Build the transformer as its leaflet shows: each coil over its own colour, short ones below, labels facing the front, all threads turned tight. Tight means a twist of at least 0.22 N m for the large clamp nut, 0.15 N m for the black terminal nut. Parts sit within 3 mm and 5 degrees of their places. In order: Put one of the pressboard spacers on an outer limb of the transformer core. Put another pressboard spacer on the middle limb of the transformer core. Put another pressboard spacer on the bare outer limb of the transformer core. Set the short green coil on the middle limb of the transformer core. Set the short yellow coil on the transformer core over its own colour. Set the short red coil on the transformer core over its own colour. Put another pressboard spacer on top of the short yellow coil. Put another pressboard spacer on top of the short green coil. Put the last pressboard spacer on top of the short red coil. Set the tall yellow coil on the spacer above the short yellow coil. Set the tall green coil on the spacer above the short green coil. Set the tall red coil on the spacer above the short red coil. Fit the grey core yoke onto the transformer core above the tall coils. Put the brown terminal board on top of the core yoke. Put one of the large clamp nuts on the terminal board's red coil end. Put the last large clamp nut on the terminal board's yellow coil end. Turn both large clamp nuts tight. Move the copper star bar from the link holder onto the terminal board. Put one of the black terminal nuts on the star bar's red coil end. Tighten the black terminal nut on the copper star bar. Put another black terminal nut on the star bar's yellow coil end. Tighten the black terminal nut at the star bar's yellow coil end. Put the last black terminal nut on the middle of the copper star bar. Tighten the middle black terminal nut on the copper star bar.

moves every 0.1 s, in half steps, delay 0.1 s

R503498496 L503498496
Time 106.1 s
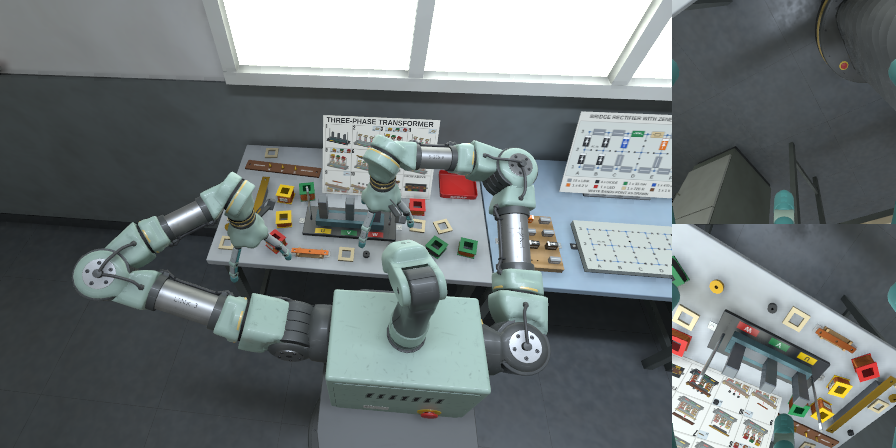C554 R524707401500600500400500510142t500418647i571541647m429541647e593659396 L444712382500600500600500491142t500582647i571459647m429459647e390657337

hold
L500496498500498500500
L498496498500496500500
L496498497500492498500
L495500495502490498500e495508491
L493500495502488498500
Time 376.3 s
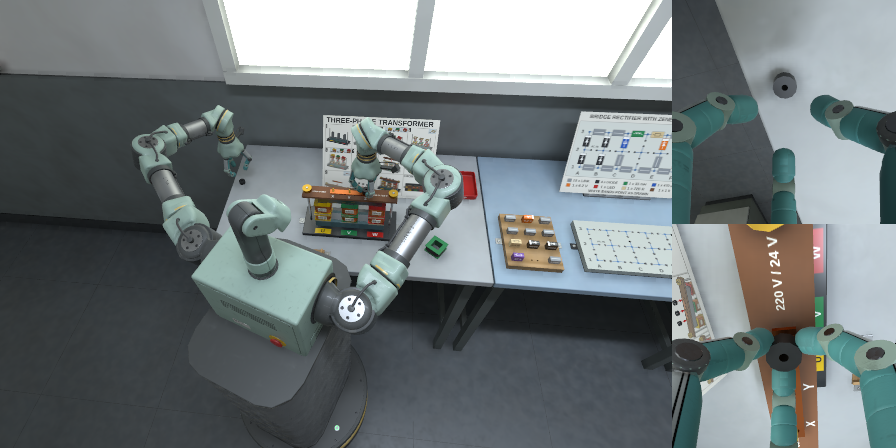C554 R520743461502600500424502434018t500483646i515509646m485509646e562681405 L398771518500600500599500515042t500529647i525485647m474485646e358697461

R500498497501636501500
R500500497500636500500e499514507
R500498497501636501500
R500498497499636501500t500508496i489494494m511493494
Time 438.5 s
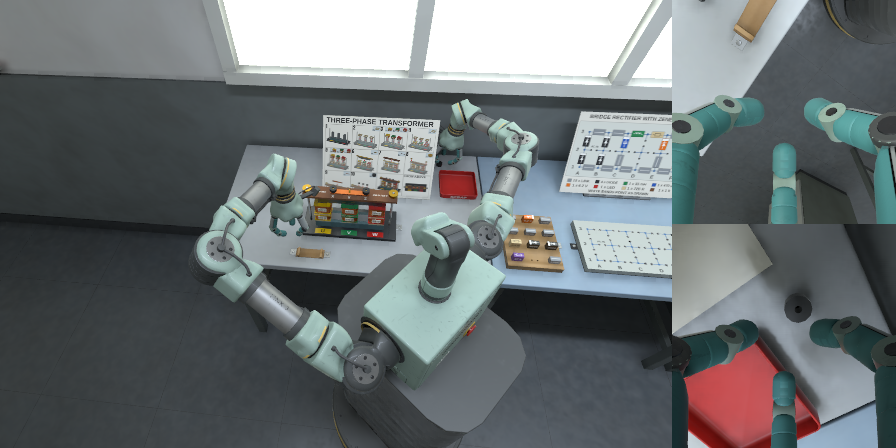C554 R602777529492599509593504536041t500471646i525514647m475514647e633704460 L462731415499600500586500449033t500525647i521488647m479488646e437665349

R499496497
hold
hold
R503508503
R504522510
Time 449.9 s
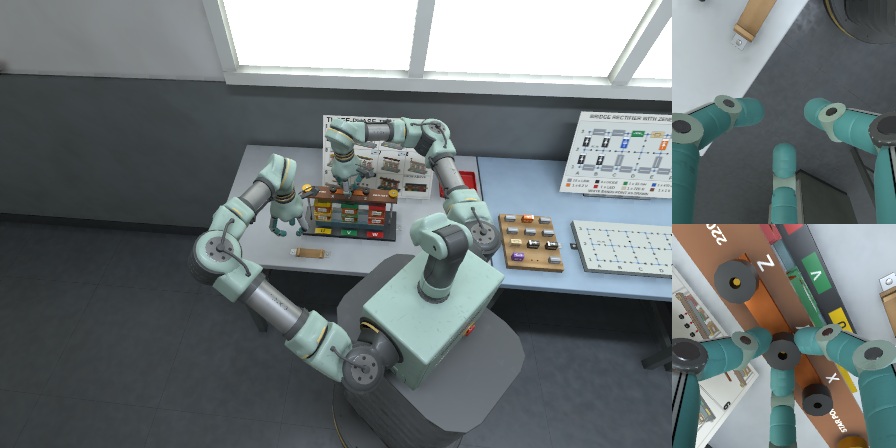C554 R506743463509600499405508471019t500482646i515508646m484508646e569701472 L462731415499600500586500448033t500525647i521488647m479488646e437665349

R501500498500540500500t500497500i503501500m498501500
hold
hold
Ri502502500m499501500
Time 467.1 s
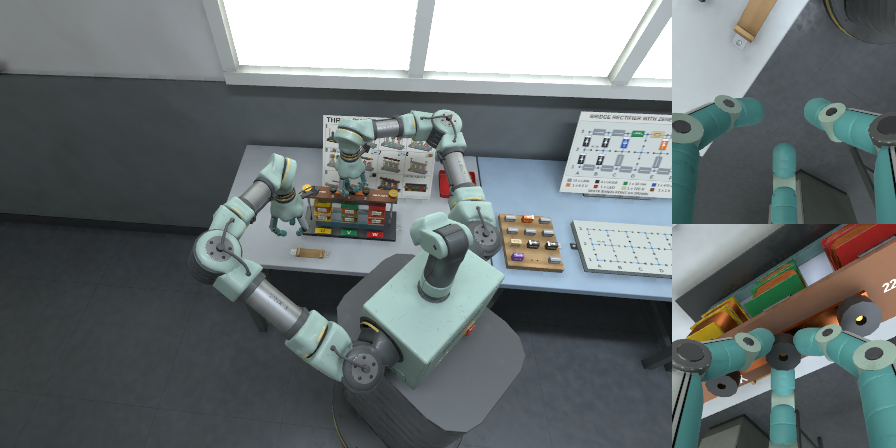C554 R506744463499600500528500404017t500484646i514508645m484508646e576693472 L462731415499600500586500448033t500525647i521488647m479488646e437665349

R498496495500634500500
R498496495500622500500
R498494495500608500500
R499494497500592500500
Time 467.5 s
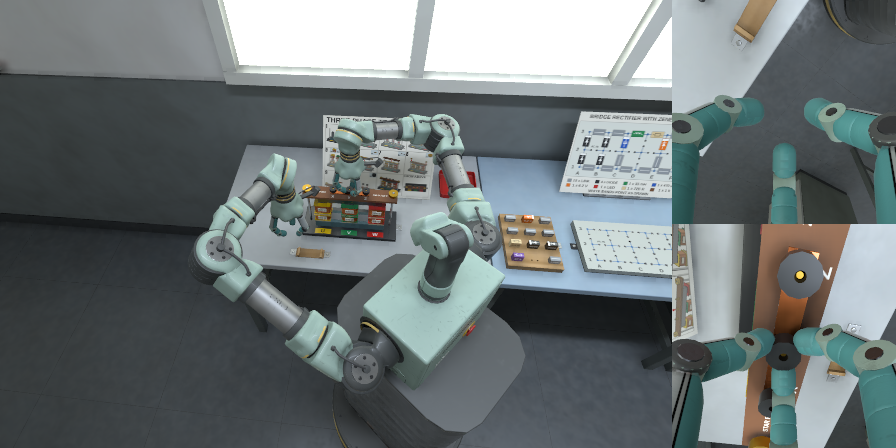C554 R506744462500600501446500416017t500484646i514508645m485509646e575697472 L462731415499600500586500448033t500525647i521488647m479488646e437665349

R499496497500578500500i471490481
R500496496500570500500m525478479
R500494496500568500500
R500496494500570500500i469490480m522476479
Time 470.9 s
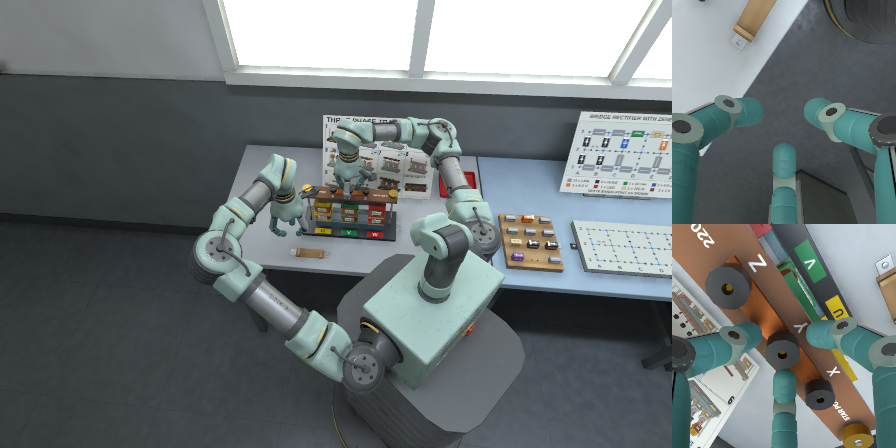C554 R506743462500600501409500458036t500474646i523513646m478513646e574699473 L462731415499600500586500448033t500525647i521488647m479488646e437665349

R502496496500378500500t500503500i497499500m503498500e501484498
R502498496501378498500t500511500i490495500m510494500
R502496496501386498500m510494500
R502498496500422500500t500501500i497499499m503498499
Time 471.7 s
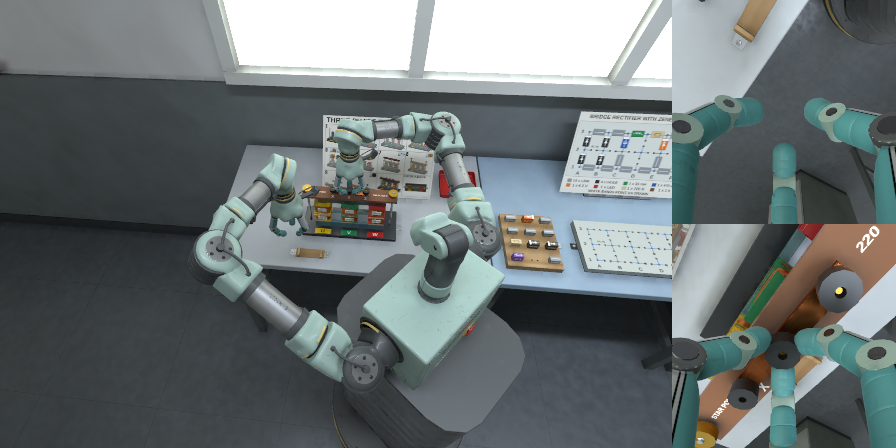C554 R506744462500600500499500400019t500482645i514509645m485508645e576694472 L462731415499600500586500448033t500525647i521488647m479488646e437665350

R500494496500542500500t500515492i483489489m520490488
R500494496500556500500t500514493i484491490m518491489
R500494496500560500500t500517492i480490488m520488487
R500494496500562500500t500514493i482494490m516488489
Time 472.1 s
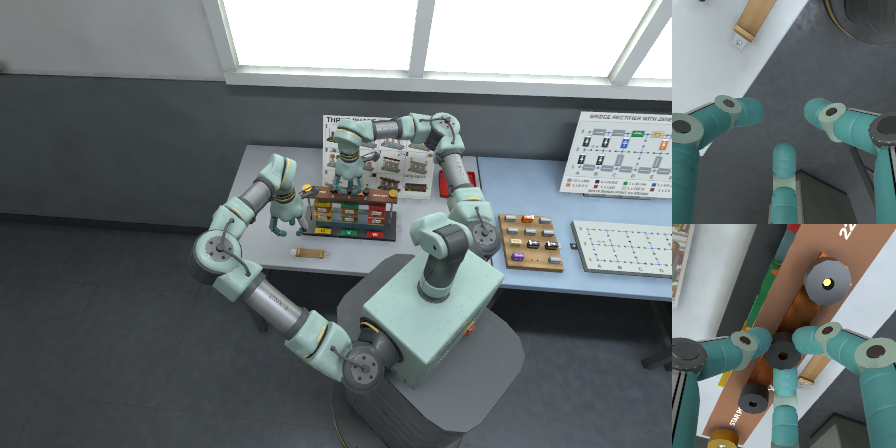C554 R506744462500600500478500402018t500482645i515506644m486510645e575695472 L462731415499600500586500448033t500525647i521488647m479488646e437665349

R500494496500562500500t500515493i479495489m516486489
R500494496500560500500t500517491i475495486m518483486
R500494496500560500500t500519490i472495484m519480484
R500494496502560501500t500520489i470496483m519477483 L500498496
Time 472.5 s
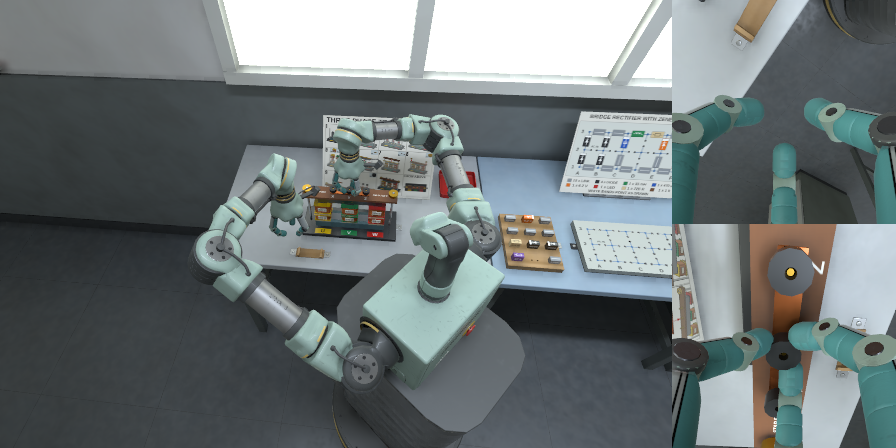C554 R506744462500600500442500418017t500483645i517502644m489513645e575697472 L462731415499600500586500448033t500525647i521488647m479488646e437665349

R500494496500558500500i470498483m517475483
R500494496500540500500i469500483m515473483
Ri470502484m515471482
Ri472504485m515470482
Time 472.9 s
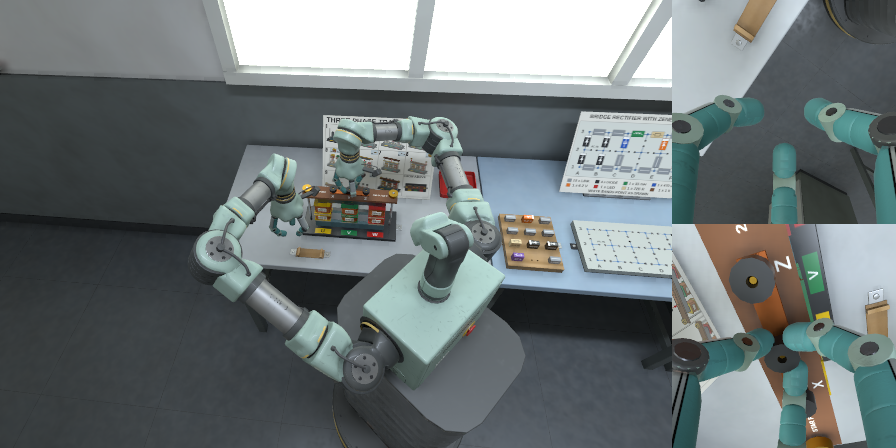C554 R506744462500600500418500443016t500484645i514500643m491515644e574699473 L462731415499600500586501448033t500525647i521488647m479488646e437665349

R497494501
Rt501520488m514469481
R497494501502504501500t501520488i474502486m514468481
R497494501502524501500
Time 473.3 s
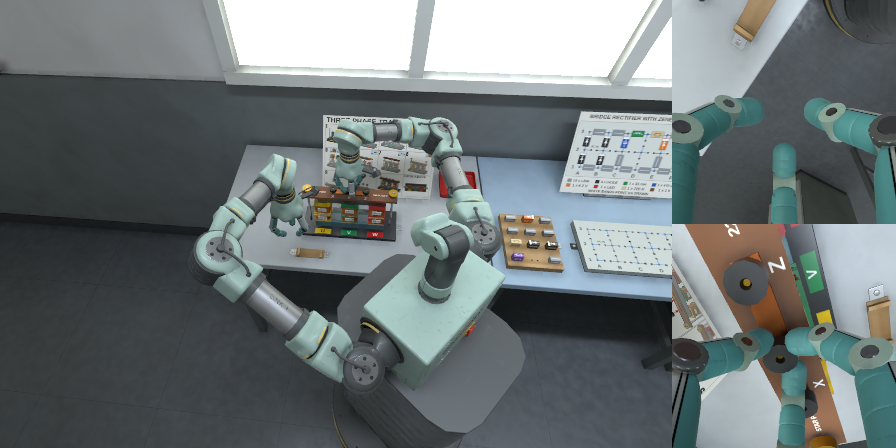C554 R506744462500600500417500444015t500483645i512503643m491514644e574699473 L462731415499600500586500448033t500525647i521488647m479488646e437665349

R497494503502548501500t501521488i474503486m514467481
R497494503502564501500t501521488i474504487m513466481
R498494504502564501500t501521487i475505487m512465480
R498494506502546501500t501522487
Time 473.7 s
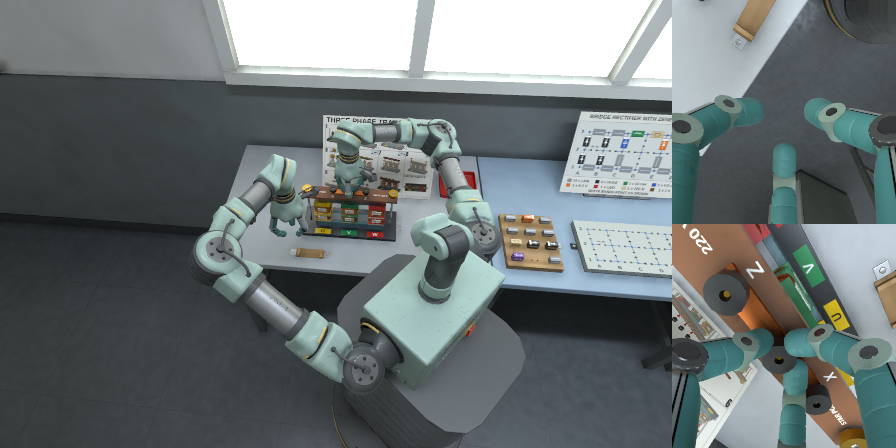C554 R506744461501600500404501471014t500483645i511502643m492515644e573701473 L462731415499600500586501448033t500525647i521488647m479488646e437665350

Rt501522487i475507487
Rt501520488i476508489
Rt501521488i476508489m512463480
Rt502521488i476509489
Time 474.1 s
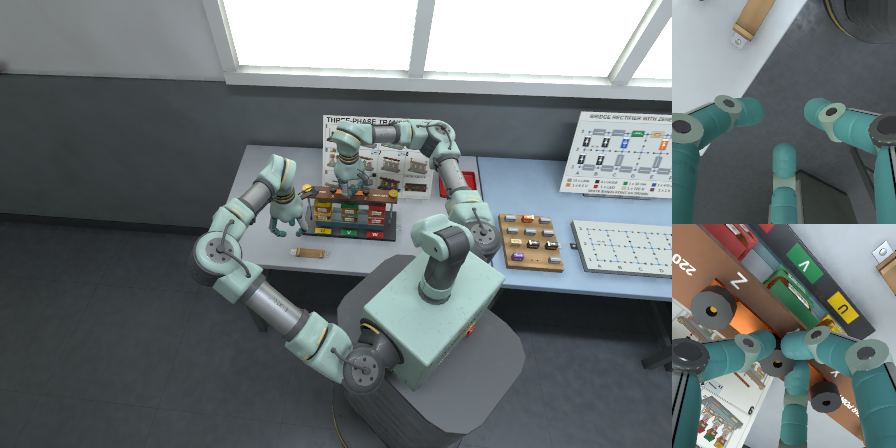C554 R506744461501600500401501484011t500485644i509501642m493516644e573702473 L462731415499600500586501448033t500525647i521488647m479488646e437665350

Rt501516492i482505492m511471486
Rt500505498i495501498m504490497
Rt500499500i501500500m499500500
Rt500498500i501502500m498501500
Rt500498499i501503499m496501500
Rt500498499i500504499
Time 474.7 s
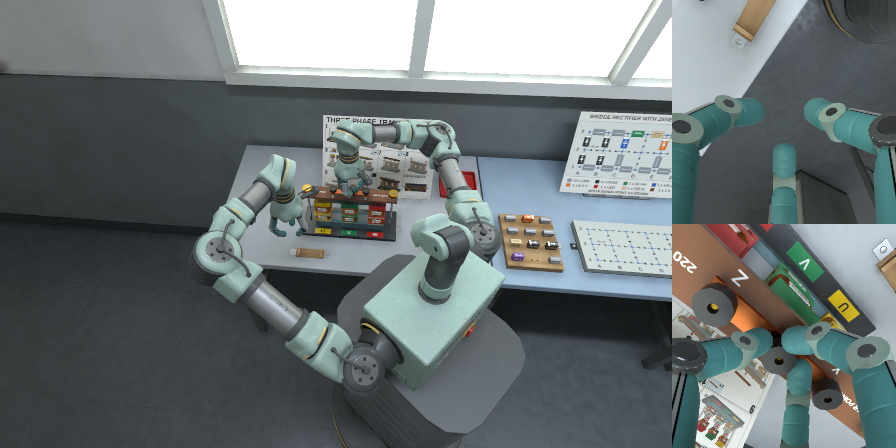C554 R506744461501600500401501485018t500482645i513500643m493518644e573702473 L462731415499600500586500448033t500525647i521488647m479488646e437665350

Rm497499500
Rm498500500
Rt500501500i496503499m499500500
Rt500502500i495503499
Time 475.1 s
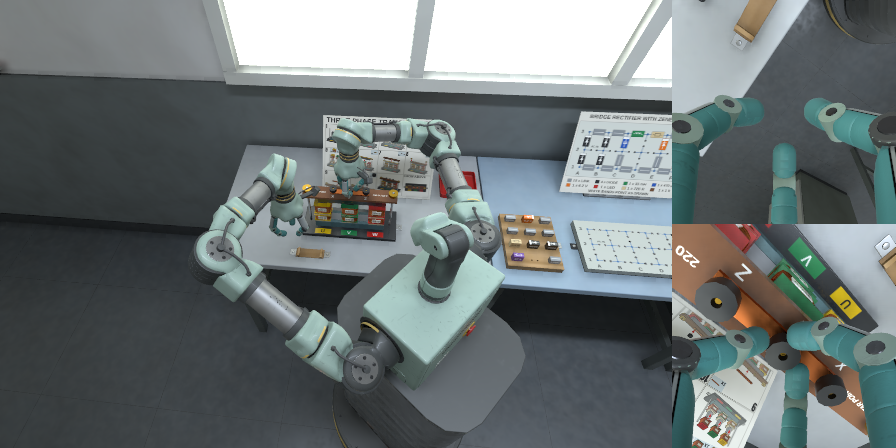C554 R506743462501600500401501485022t500480644i517502643m489518644e573701473 L462731415499600500586500448033t500525647i521488647m479488646e437665350

Ri494504498
Ri494504498
Ri493503498
hold
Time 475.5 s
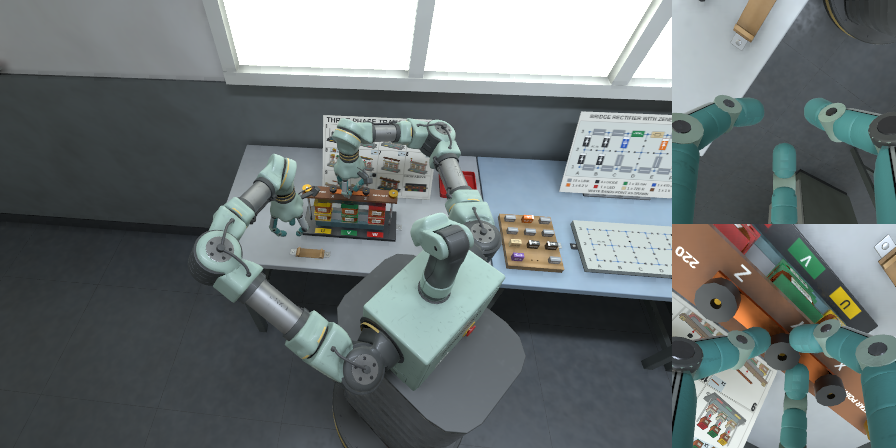C554 R506743462501600501401501485022t500481644i516505643m489518644e573701473 L462731415499600500586501448033t500525647i521488647m479488646e437665350

Ri493501498
Rt500502499i493500497
R500494500
R504474500i493498497
R513452501
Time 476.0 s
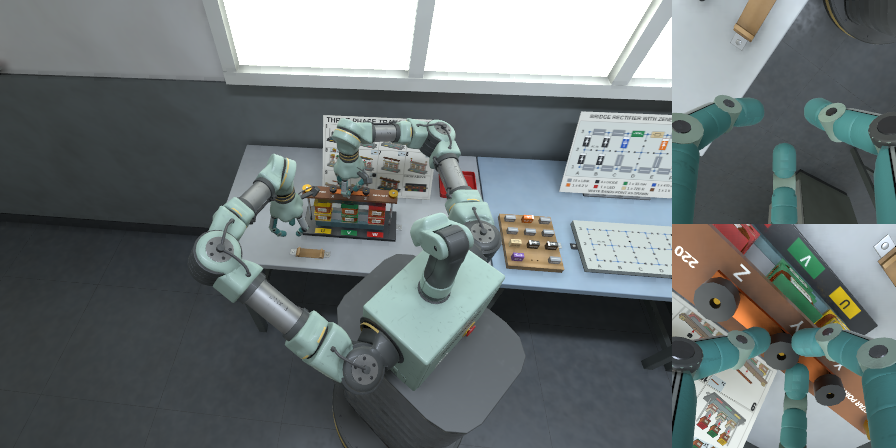C554 R506743462501600501401501485021t500481645i514507643m489518644e573701473 L462731415499600500586500448033t500525647i521488647m479488646e437665349

R540432502500494500500t500502499i494496497
R572428499500488500500t500498501i506502502m496498501
R605440498500482500500t500495502i510505505m493496502
R626460498500480500500t500494502i511506505m492496502
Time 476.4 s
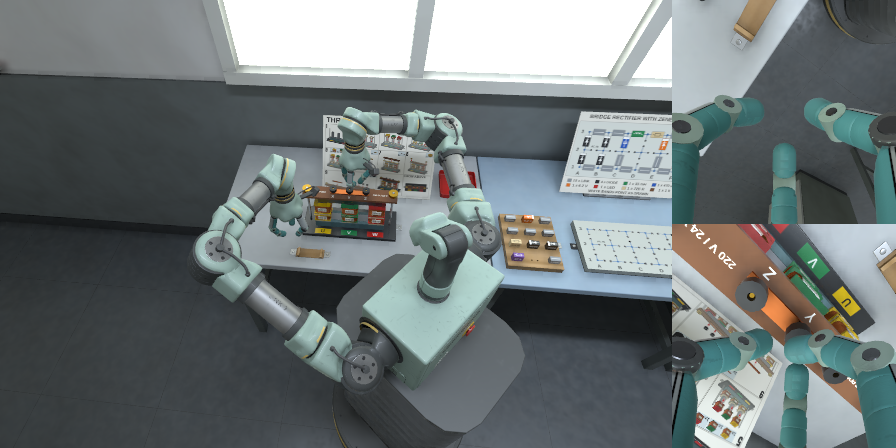C554 R512733463500600501402501482016t500482644i509505641m488517644e579694472 L462731415500600500586500448033t500525647i521488647m479488646e437665349

R639482499500478500500t500496502i508505504
R641496500500474500500m496498501
R640504497499472497500t500499501
R640508497499472497500t500499500
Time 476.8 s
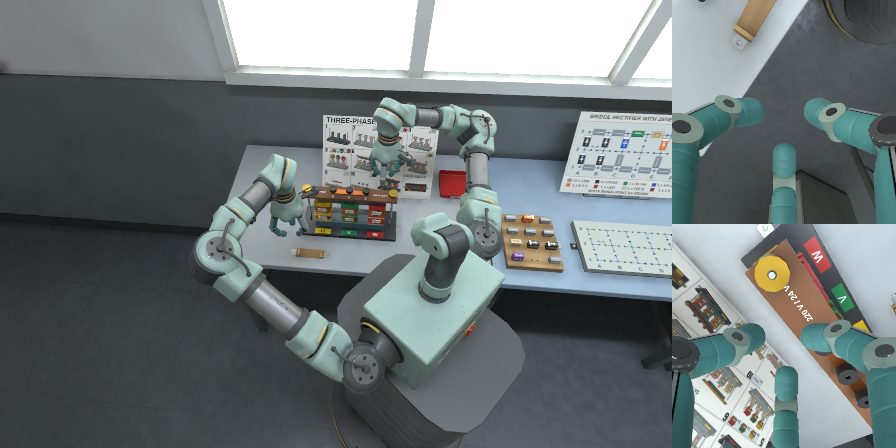C554 R537728463499600501405500468030t500476646i520511646m480513646e603693470 L462731415499600500586501448033t500525647i521488647m479488646e437665349

R638508496499474497500
R640506497500476500500
R637504494501478498500
R631504491501480498500
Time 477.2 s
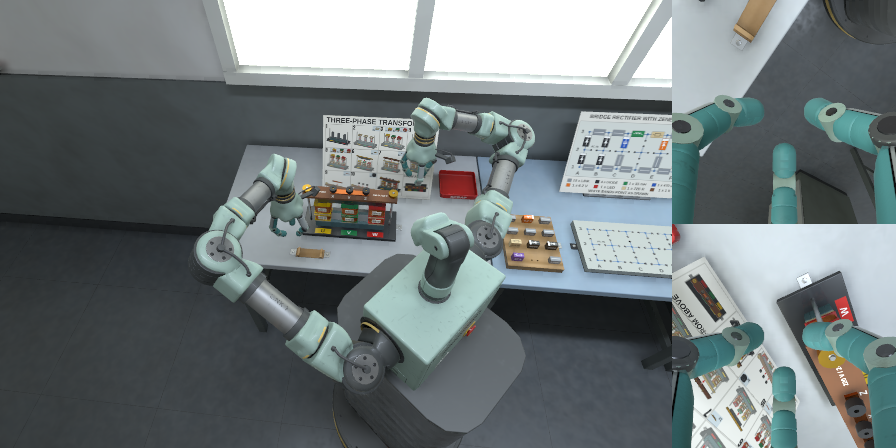C554 R563730463499600501412500452032t500476646i521512646m479512647e629697461 L462731415499600500586500448033t500525647i521488647m479488646e437665349

R608502490501486498500
R577498491499492497500
R542496493499496497500
hold
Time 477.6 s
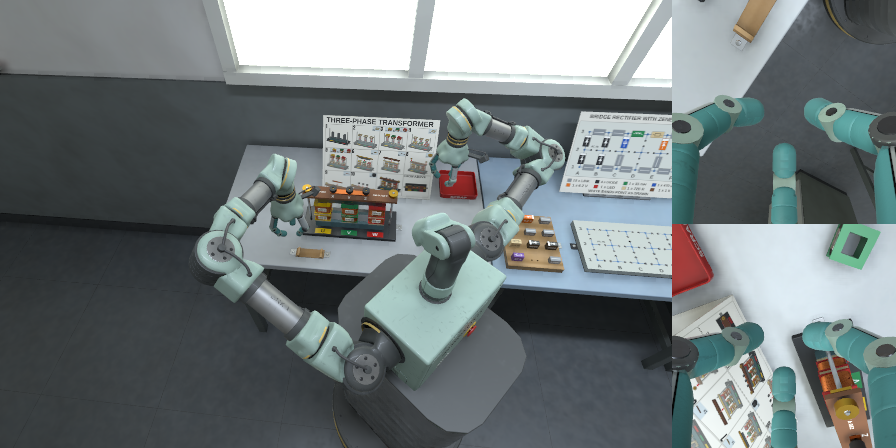C554 R584731462499600501417500444032t500475646i521512646m479512647e646704450 L462731415499600500586501448033t500525647i521488647m479488646e437665349

hold
hold
hold
R502496496
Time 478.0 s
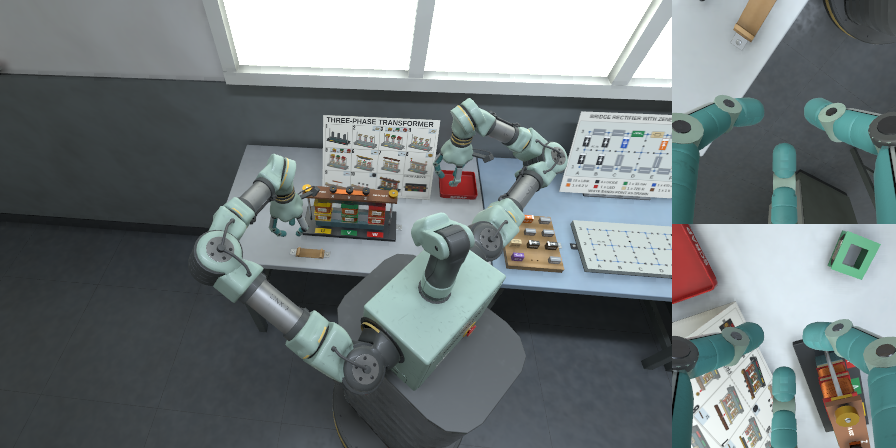C554 R586731462500600500418500443032t500475646i521512646m479512647e647704449 L462731415499600500586500449033t500525647i521488647m479488646e437665349

hold
hold
hold
hold
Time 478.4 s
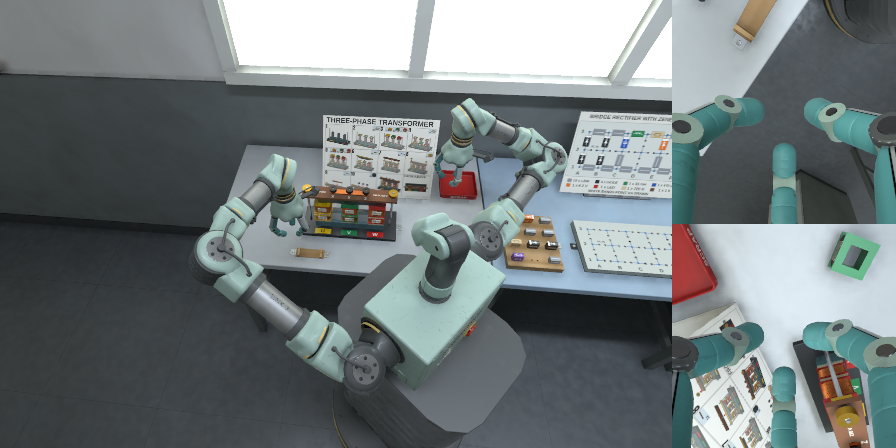C554 R586731462500600500418500443032t500475646i521512646m479512647e647704449 L462731415499600500586501448033t500525647i521488647m479488646e437665349

hold
hold
hold
hold
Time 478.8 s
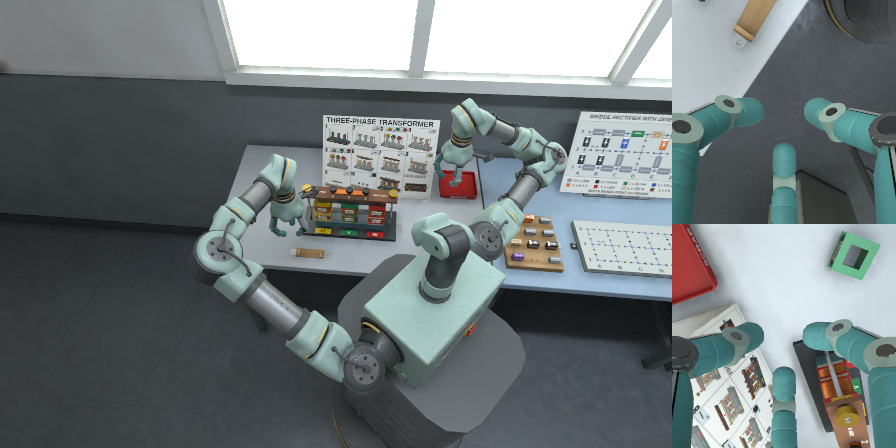C554 R586731462500600500418500443032t500475646i521512646m479512647e647704449 L462731415499600500586500448033t500525647i521488647m479488646e437665349

hold
hold
hold
hold
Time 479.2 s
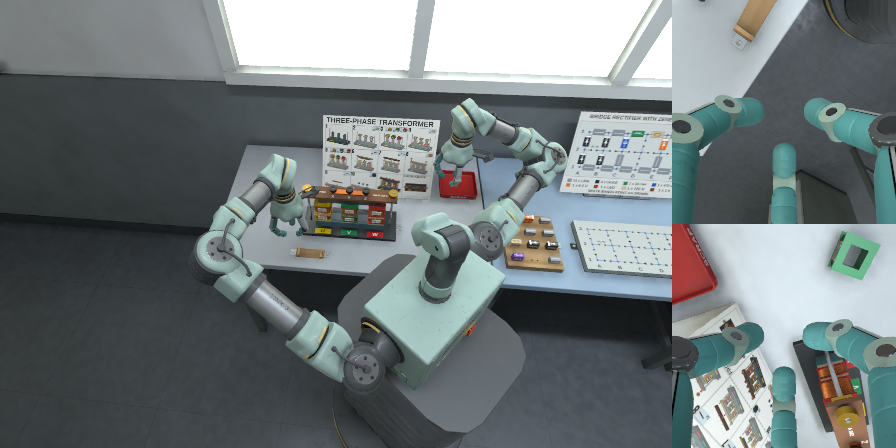C554 R586731462500600500418500443032t500475646i521512646m479512647e647704449 L462731415499600500586500448033t500525647i521488647m479488646e437665349

done
